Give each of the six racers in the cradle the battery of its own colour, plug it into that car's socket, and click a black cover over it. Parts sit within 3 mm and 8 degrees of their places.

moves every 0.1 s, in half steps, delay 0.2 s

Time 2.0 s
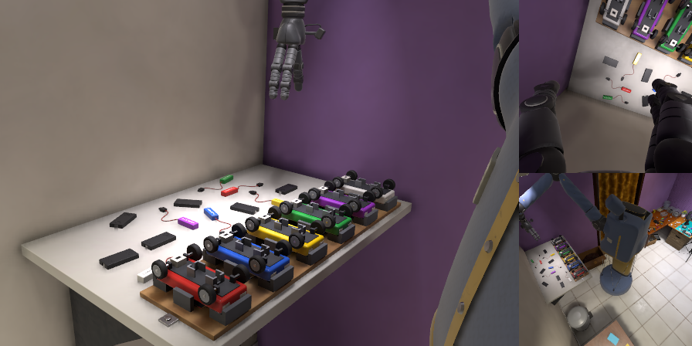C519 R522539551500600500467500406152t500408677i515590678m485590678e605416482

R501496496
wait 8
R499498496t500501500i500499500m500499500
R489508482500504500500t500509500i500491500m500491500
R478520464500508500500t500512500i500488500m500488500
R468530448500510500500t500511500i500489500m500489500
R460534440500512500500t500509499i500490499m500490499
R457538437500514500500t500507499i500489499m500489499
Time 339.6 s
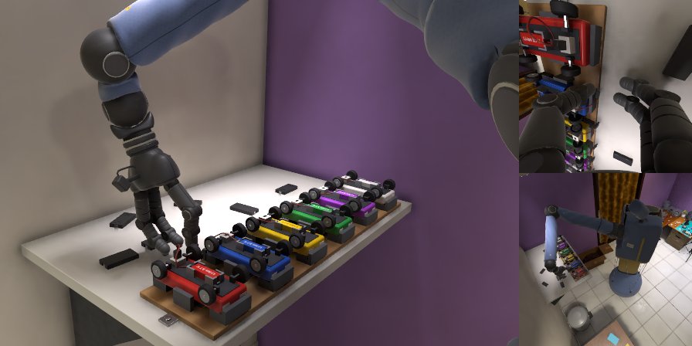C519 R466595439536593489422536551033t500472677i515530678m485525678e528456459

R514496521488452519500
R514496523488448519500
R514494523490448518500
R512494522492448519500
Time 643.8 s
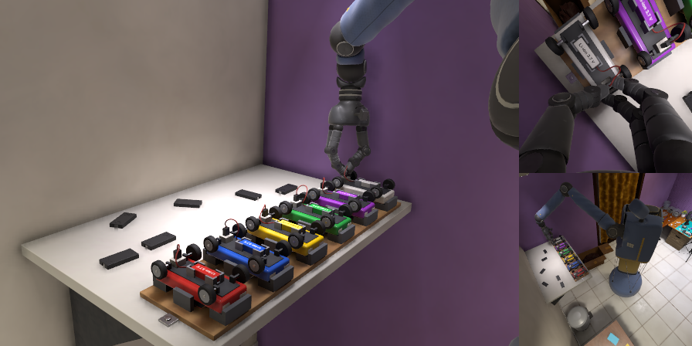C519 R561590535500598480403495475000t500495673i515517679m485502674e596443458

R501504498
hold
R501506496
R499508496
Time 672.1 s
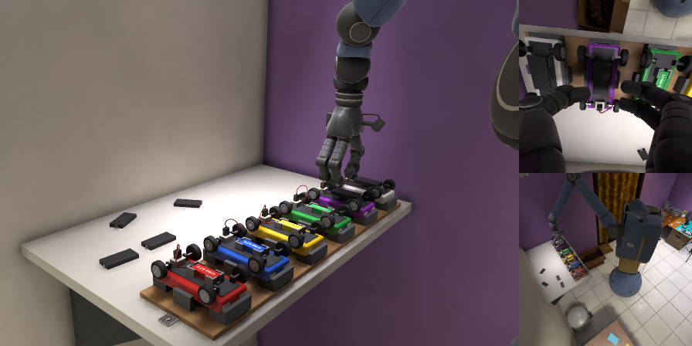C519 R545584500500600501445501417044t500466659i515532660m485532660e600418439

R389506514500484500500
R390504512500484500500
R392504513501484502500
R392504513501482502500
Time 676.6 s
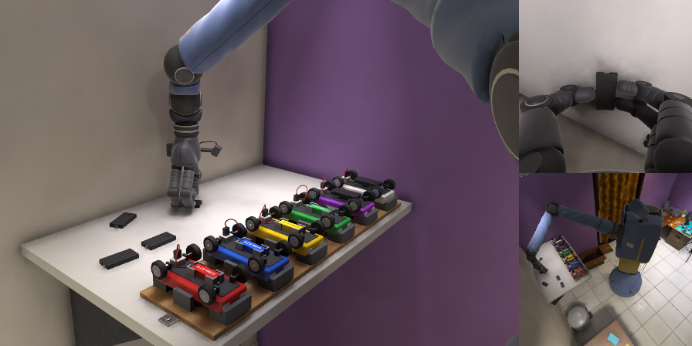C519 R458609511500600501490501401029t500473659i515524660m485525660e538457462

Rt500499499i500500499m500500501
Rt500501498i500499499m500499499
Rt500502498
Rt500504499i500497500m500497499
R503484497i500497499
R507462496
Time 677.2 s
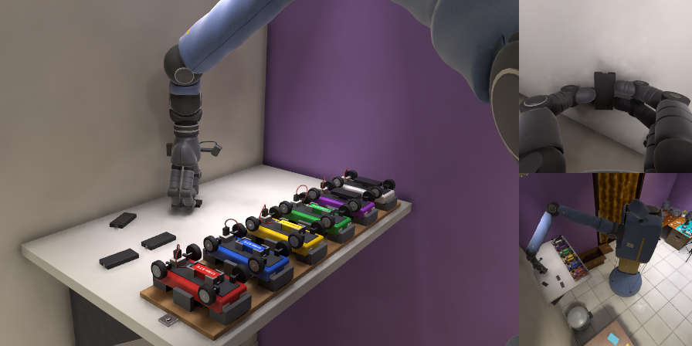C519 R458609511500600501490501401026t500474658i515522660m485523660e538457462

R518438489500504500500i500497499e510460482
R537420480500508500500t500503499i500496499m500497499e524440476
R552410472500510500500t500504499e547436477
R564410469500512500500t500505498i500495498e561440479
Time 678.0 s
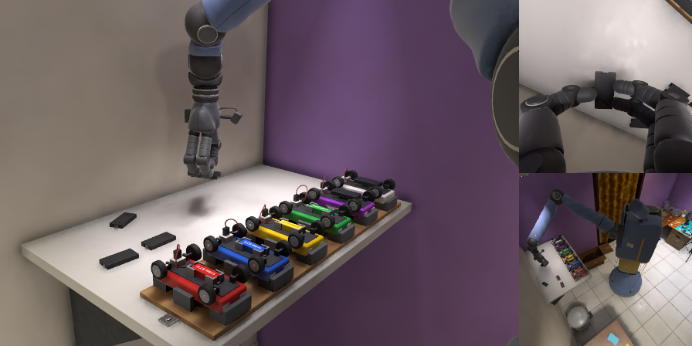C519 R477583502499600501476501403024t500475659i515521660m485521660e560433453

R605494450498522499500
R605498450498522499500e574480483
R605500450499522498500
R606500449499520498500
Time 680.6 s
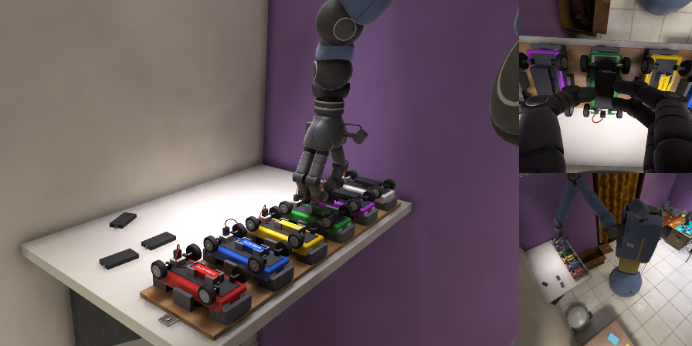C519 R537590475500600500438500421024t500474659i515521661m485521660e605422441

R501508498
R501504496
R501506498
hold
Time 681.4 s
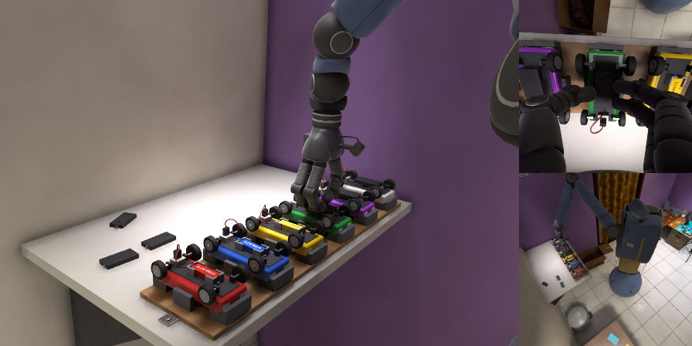C519 R537594475500600500438500421024t500474659i515521660m485521660e604424443

R501514498
R501518498
R501520498
R501522498
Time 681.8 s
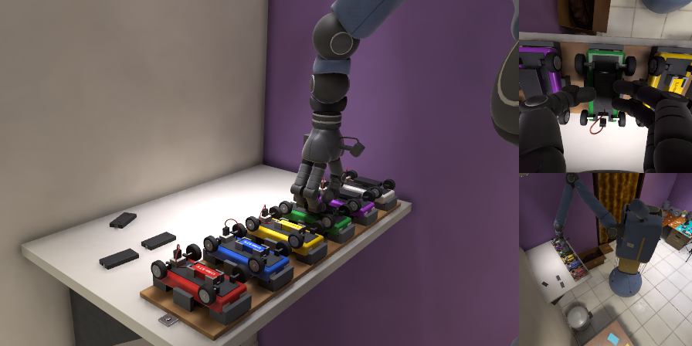C519 R536594475500600501438500421024t500474658i515521660m485521659e604425444

hold
hold
R501510498
R499502498
R499500498
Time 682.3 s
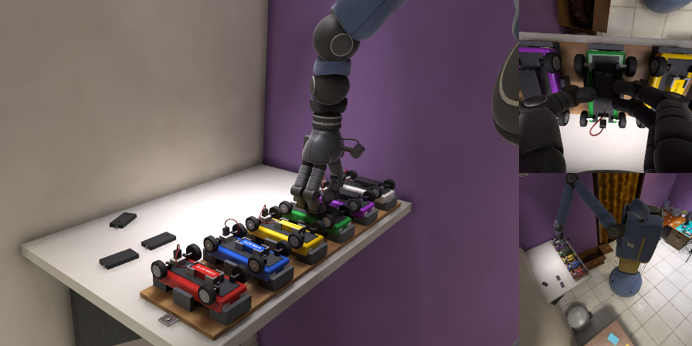C519 R537595475500600501438500421025t500474658i515521659m485521658e604425444

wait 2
R499498498t500506498i500495499m500496499
R499496498t500502499i500498499m500499499
Rt500499500i500501500m500501500
Rt500498500i500503500m500503500
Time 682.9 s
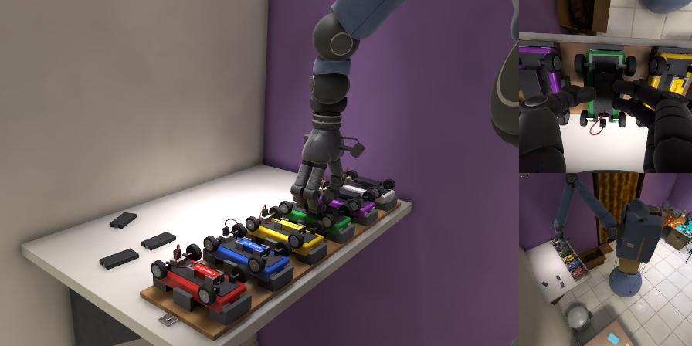C519 R537594475500600500438500421024t500474659i515521660m485521659e604424443

R501494498t500496500i500504500m500504500
R501490498t500495500i500505500m500505500
R501476498t500493500i500509500m500509500
R497464497i500508500
R477454499500502500500t500497500
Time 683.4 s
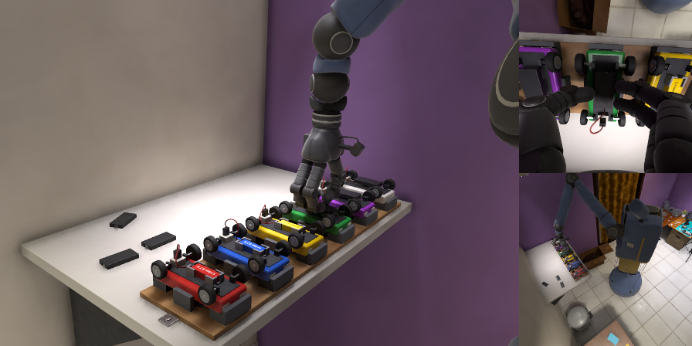C519 R536592475500600500438500421035t500469659i515526660m485527660e604423442

R449454501501506498500
R415472503501512496500
R390496504501514496500
R377508504501516496500e411542552
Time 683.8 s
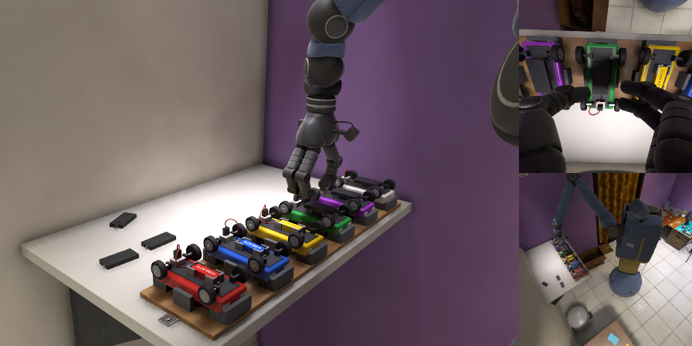C519 R529584475501600501436501423044t500466659i515532660m485532660e600421441

R377510504501516498500e408546549
R380506503502514499500
R382504504504514499500
R382506504502516499500
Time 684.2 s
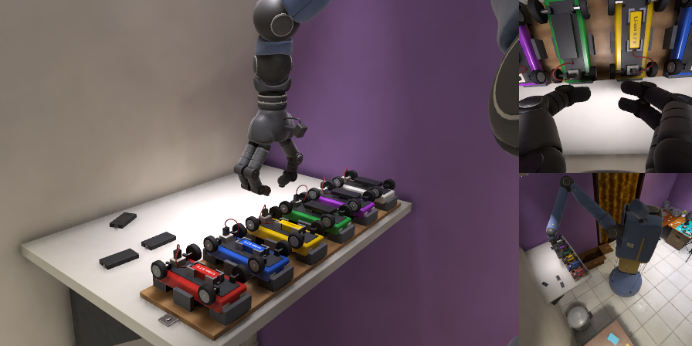C519 R503586477503600501427503431044t500466659i515532660m485532660e581430451

R382506504502516499500e404556535
R393506503502514499500e409548525
R405504502504512499500e425554525
R414502501502510501500e434558524
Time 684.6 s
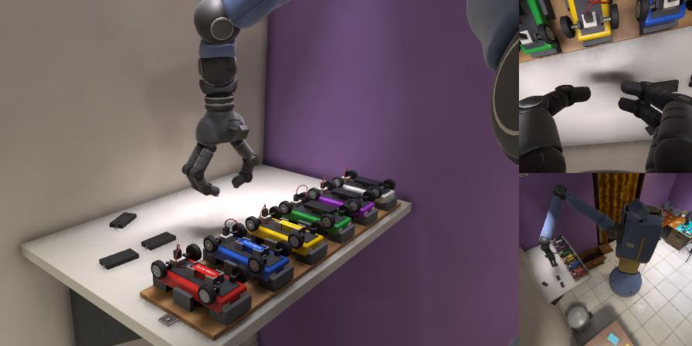C519 R478587478506600502420506440044t500466659i515532660m485532660e561439458

R420502501502510501500
R424502502502510499500
R424502502502510499500
R422502501504510501500
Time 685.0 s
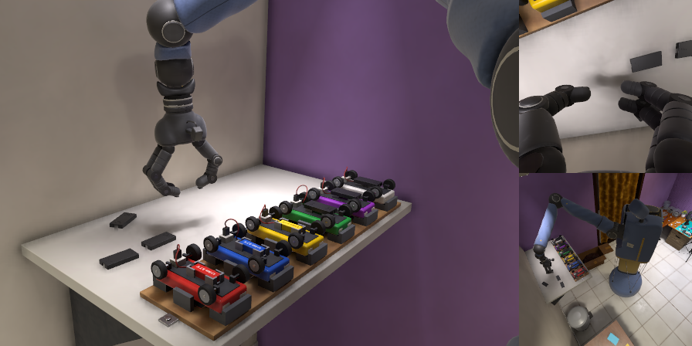C519 R460588479508600503415508447044t500466659i515532660m485532660e546448460

R424502502504510501500
R426504503502508501500e414516480
R429514501502510501500
R431524500502512501500e411524475
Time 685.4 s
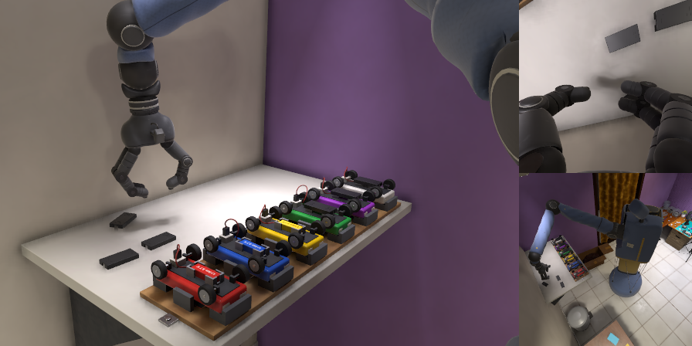C519 R441590480509599504412510454044t500466659i515532660m485532660e529451457

R448532501502510501500e422522474
R473536500502506501500
R492528500502504501500
R502512501501502502500
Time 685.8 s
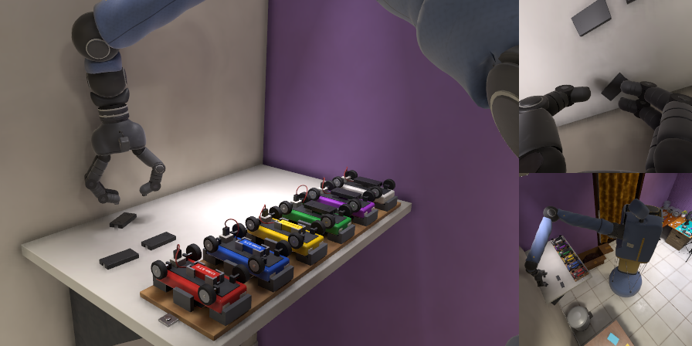C519 R429597481511599504409512461044t500466659i515532660m485532660e514454452

hold
R503496497
hold
hold
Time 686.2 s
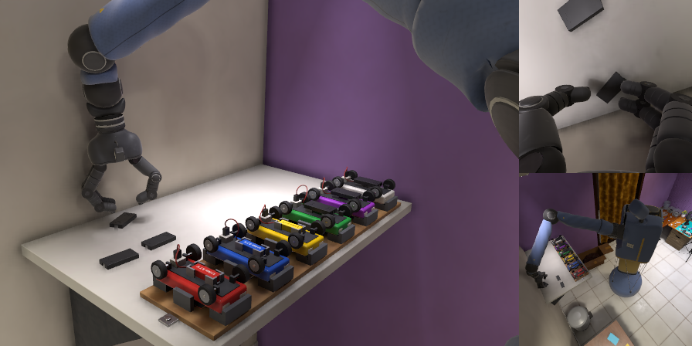C519 R429599481510599504408511462044t500466659i515532660m485532660e514455452

hold
R504496499
hold
hold
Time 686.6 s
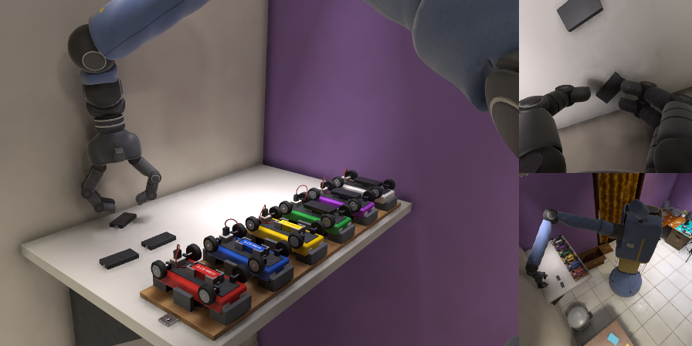C519 R429599481510599505408511462044t500466659i515532660m485532660e514456452

hold
R514504502
R525514506
R531520507
R527522506
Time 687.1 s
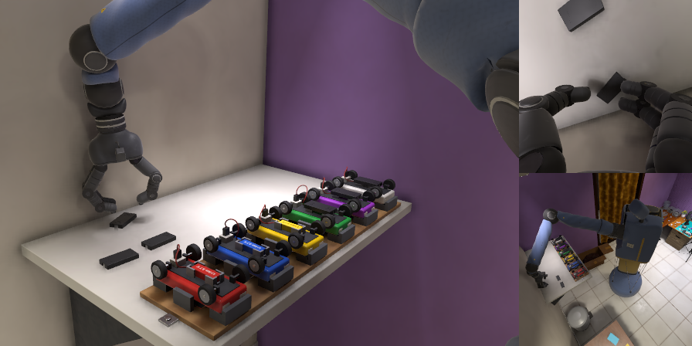C519 R432601482510599504408511462044t500466659i515532660m485532660e516456454

R518522501
R509520499
R502510499
hold
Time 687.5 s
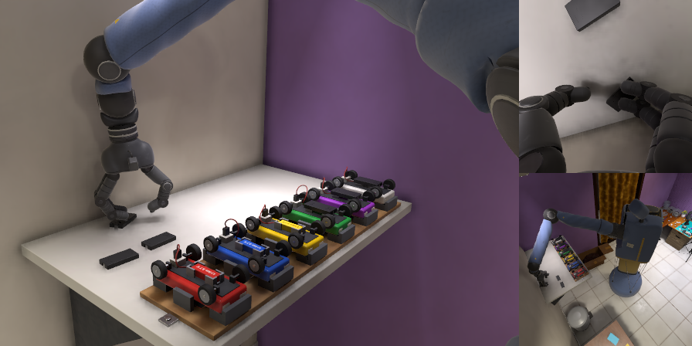C519 R435606483510599504408511462044t500466659i515532660m485532660e518459456

Ri500501501m500501501
hold
hold
Ri500501502m500502502
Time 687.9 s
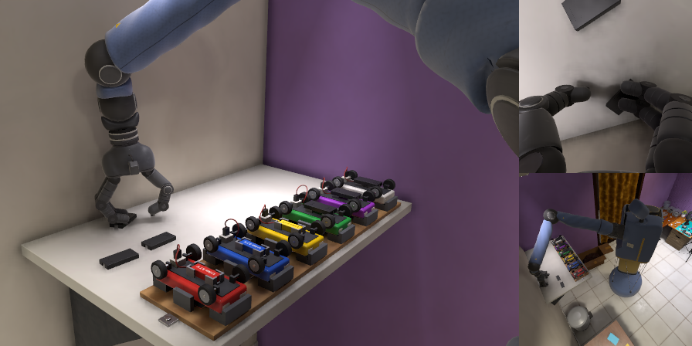C519 R435606483510599504408511462043t500466659i515532659m485532659e518460456

Ri500502502
hold
R505500497
R514500490
R527498481
R532498476i500502501m500502501
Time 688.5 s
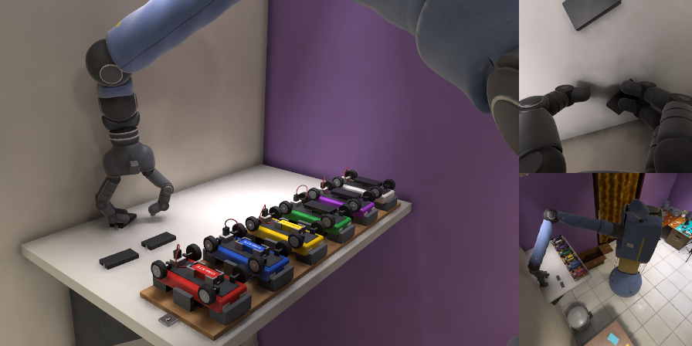C519 R435606483509599504408510462044t500466659i515532660m485532660e519459457

R530498478
R519498485
hold
hold
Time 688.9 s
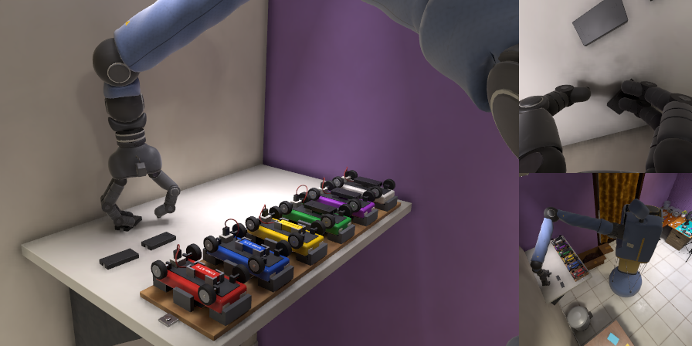C519 R441606479509599505408510462045t500466659i515533660m485533660e524459458

hold
R503492497
R503482497i500500501m500500501
R503466497i500499500m500499500
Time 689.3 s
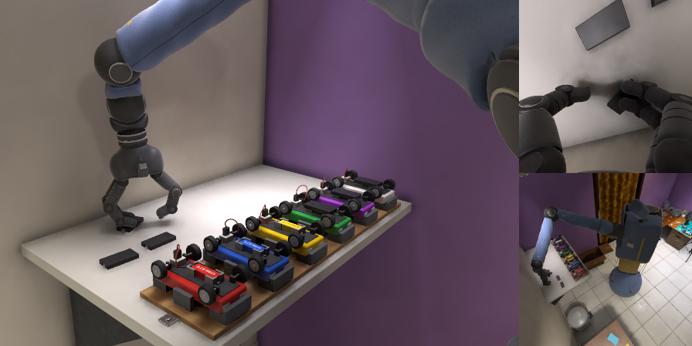C519 R441606478510599505408511462045t500466659i515534661m485534661e524458458

R501454498500504500500i500499499m500499499
R492450498501518502500i500499499m500499499
R484454499500534506500
R475464499500550508500
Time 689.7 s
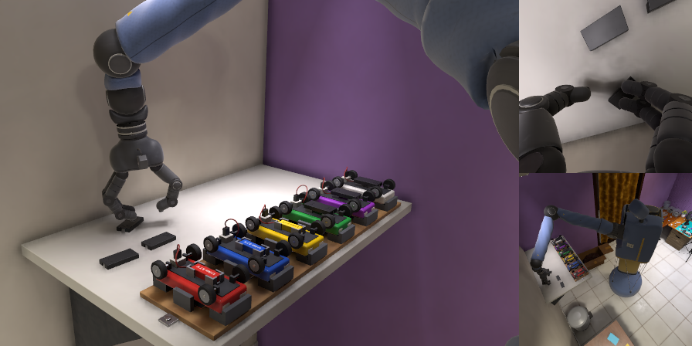C519 R441599478510599504407511464045t500466659i515533661m485533661e527455458

R471474500499560510500
R471494500499558510500
R478514497500550508500e499540516
R490526499500532506500e494534513
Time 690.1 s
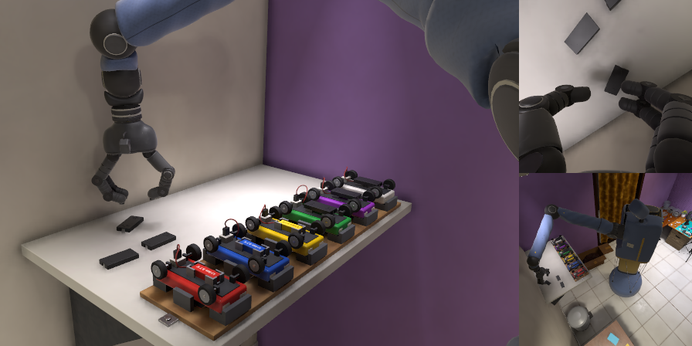C519 R434593478503600501400503506044t500466659i515533660m485533660e530460461

R499526498499516504500
R501514498
hold
hold
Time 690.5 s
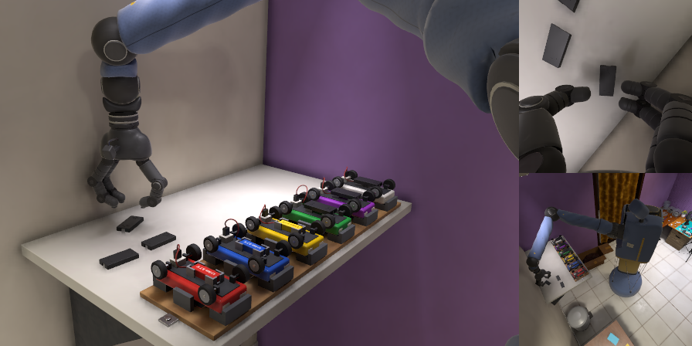C519 R432599478501600500402501522044t500466659i515533660m485533660e530464463

hold
R501518496
R501540496
R501546498
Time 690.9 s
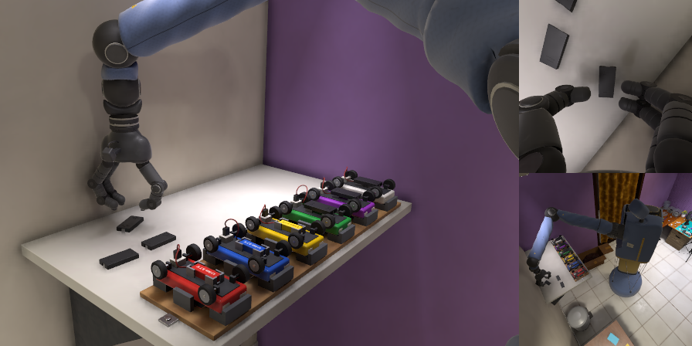C519 R432602478501600500402501522044t500466659i515533660m485533660e530465463

R501538498
R503520497
hold
hold
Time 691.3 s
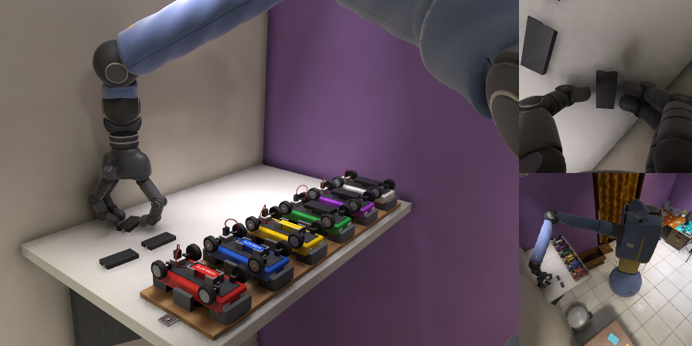C519 R432609478501600500402501522044t500466659i515533660m485533660e527469464

hold
Rt500506500i500496500m500496500
Ri500495500m500495500
Rt500506500i500495500m500495500
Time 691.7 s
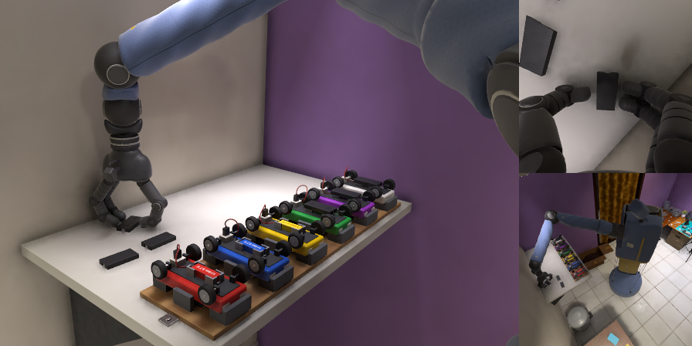C519 R432609478501600500402501522043t500467659i515532660m485532660e528469464

Rt500504500i500495500m500495500
Ri500495500m500495500
Rt500502500i500495500m500495500
Rt500502500i500495500m500495500
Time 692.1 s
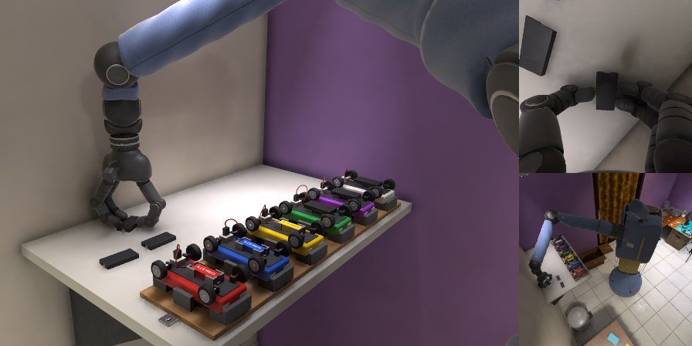C519 R432609478501600500402501522030t500473659i515526660m485526660e528469464

Rt500499500i500499500m500499500
Rt500501498i500499499m500499499
Rt500504497i500497498m500497498
Rt500505497i500496498m500496498
Rt500506498i500495498m500495498
R503492497
R506470495500498500500
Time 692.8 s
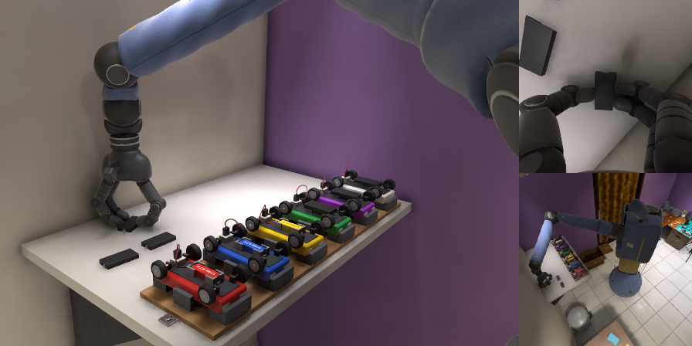C519 R432609478501600500402501522027t500474658i515523660m485523660e528469464

R512448495500496500500
R525436493500492500500t500506498i500495499m500495499e535492509
R537432488500488500500
R545434484500484500500e544480505
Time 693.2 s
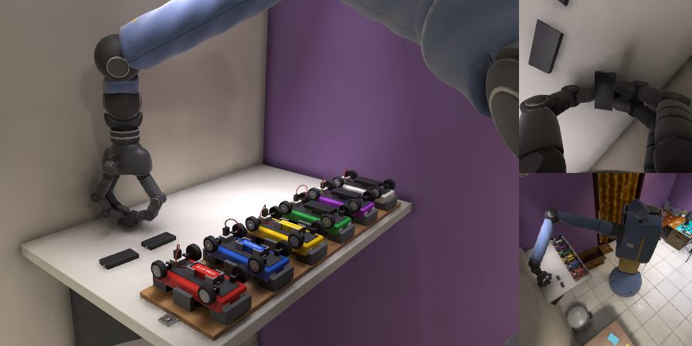C519 R434600477500600500402500519025t500474658i515522659m485522659e534467465

R549438484501482498500e535450490
R551440482501482498500e534440483
R556444481501482498500e543450488
R565456480499480498500
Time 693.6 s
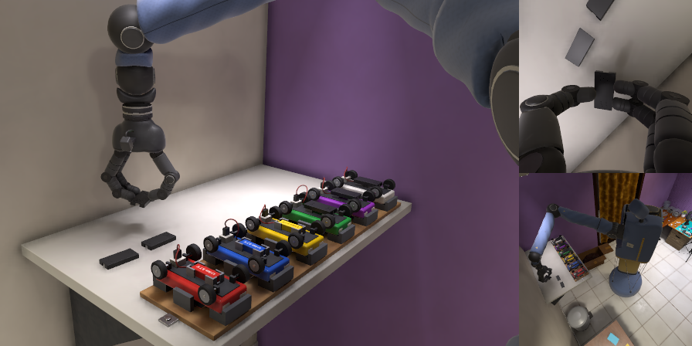C519 R442589475500600500400500508025t500474659i515521660m485521659e545457464

R569468479499476498500
R574476477498474499500
R582484473498472499500
R590490471499468498500
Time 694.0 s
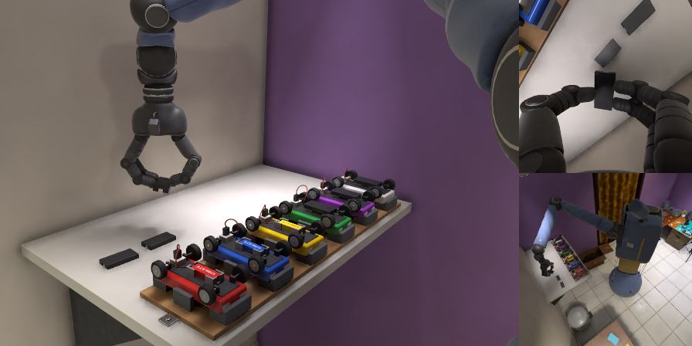C519 R456581471500600501400500491025t500474659i515521660m485521659e559450464

R599496470501464498500e564462482
R609498466501462498500e572456476
R615498464498460499500e575456473
R616498462498460499500e576456469
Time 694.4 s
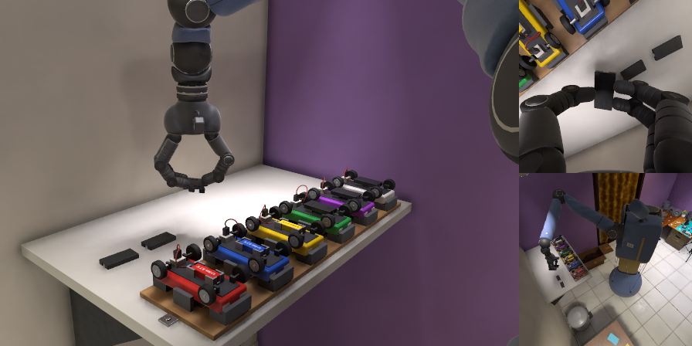C519 R475580465500600501406500467025t500474659i515521660m485521659e576442459

R614500463498460499500
R611500465499460498500
R604504467499464498500t500507496
R593510470498468499500
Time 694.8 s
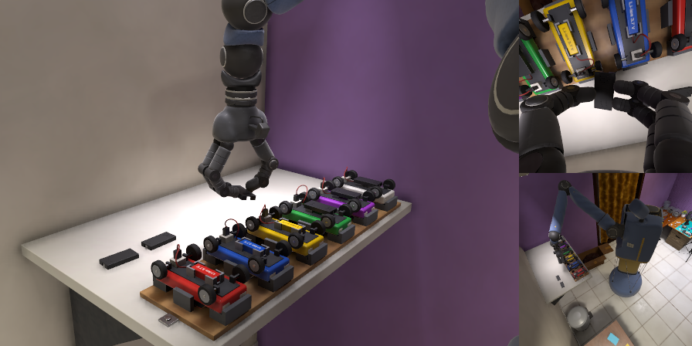C519 R499581457500600501420500440025t500474659i515521660m485521659e593432451

R574512477498474499500
R555510483499482498500
R531506488501490498500
R510500495500496500500
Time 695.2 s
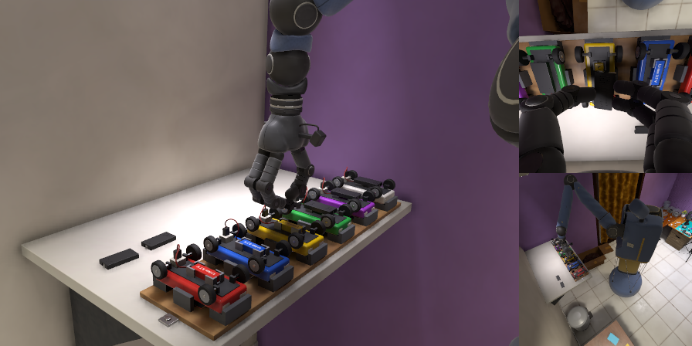C519 R519584451500600500436500423025t500474659i515521660m485521660e603428446

hold
hold
hold
hold
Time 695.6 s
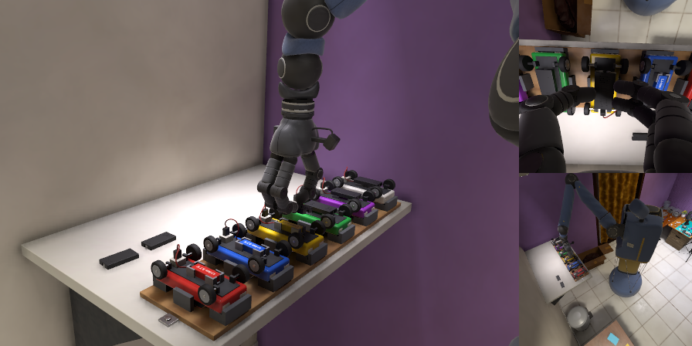C519 R520584451500600500437500422025t500474659i515521660m485521660e604427445

hold
R501498498
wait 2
R498512499
R498528501
R498532501
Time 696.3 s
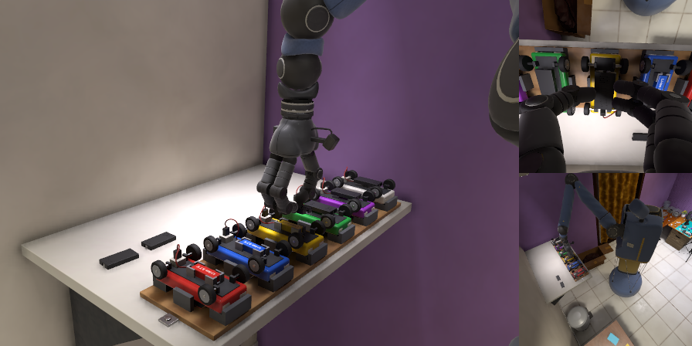C519 R520585451500600500437500422025t500474659i515521660m485521660e604428446

R498526501
R498516499
R501508498
R501504498
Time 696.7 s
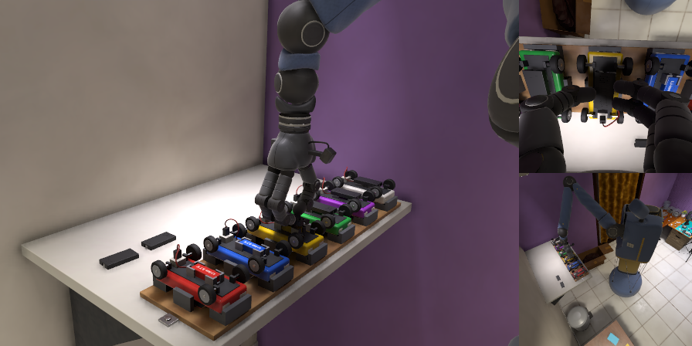C519 R519592451501600500437500422025t500474659i515521660m485521660e601432450

R501502498
hold
hold
R500498500500498500500
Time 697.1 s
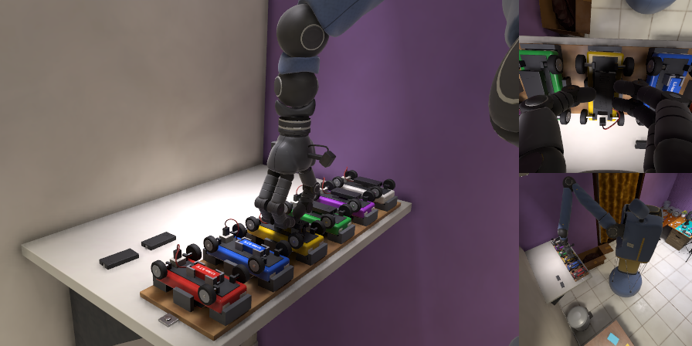C519 R519592451500600500437500422025t500474659i515521660m485521660e600433450

R502496501
hold
R503496497
R504500495
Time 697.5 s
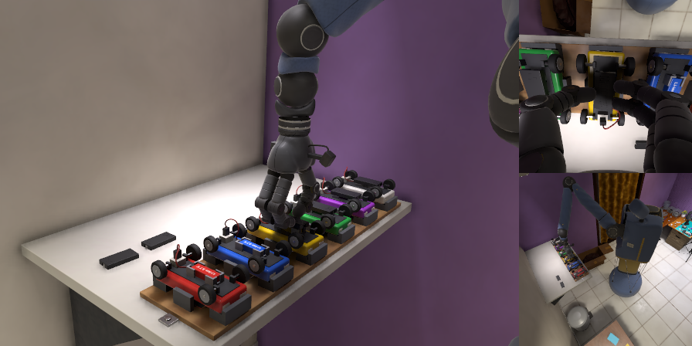C519 R519592452501600500438500422025t500474659i515521660m485521660e601432450

R503502497
R501504498
R501504498
hold
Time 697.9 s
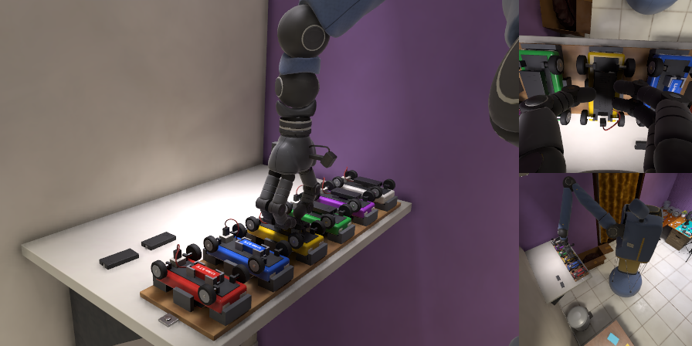C519 R519593451501600500438500422025t500474659i515521660m485521660e600433450

hold
R500494500
R498490501
R496492501
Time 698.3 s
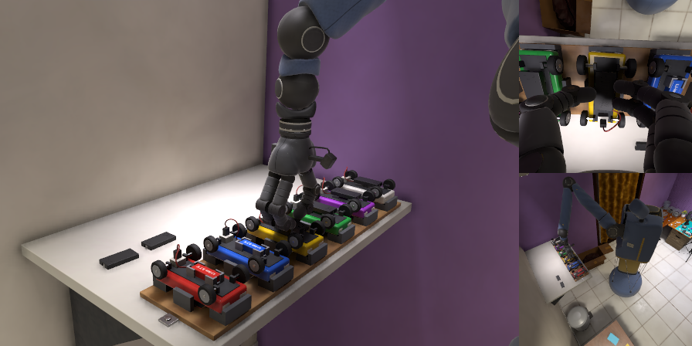C519 R519593452501600500438500422025t500474659i515521660m485522660e600433451

R496496501
R498500499
R500500500
R500502500
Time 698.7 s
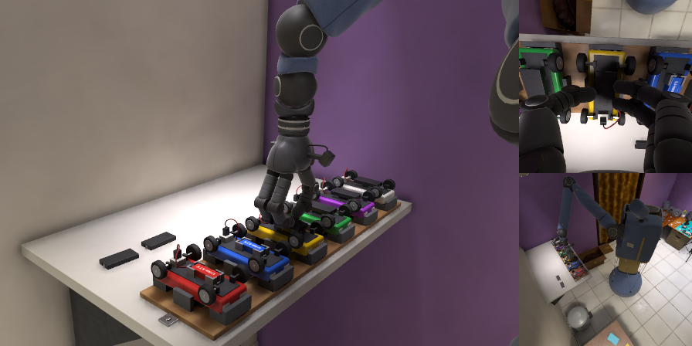C519 R519593452501600500438500422025t500474659i515521660m485522660e600433451

R500502500
hold
R501498498t500508497m500495499
hold
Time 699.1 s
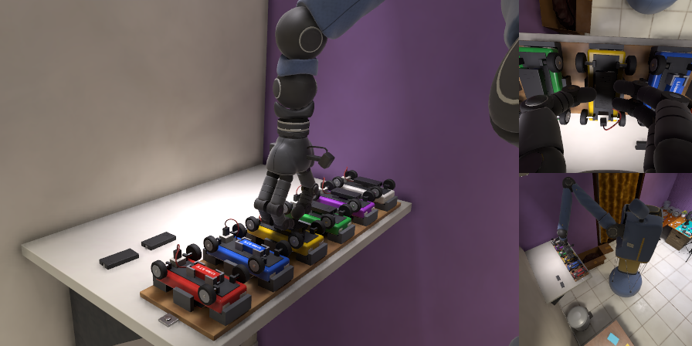C519 R519593452501600500438500422024t500475658i515521660m485522660e600433451

hold
R501506498
R501512498
R501514498
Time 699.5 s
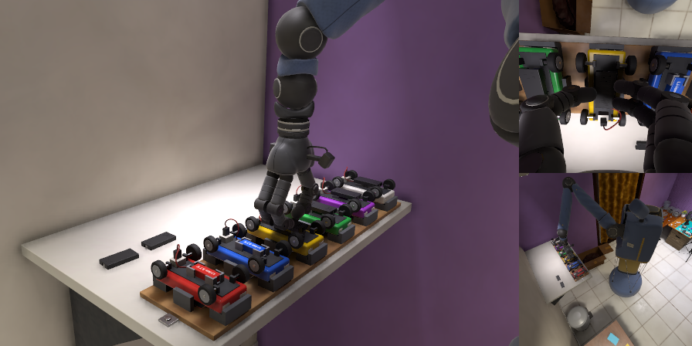C519 R519594452501600500438500422024t500475658i515522660m485522660e600433451

R501518498
R499520498t500507498i500494499m500494498
R499522498
R501522498
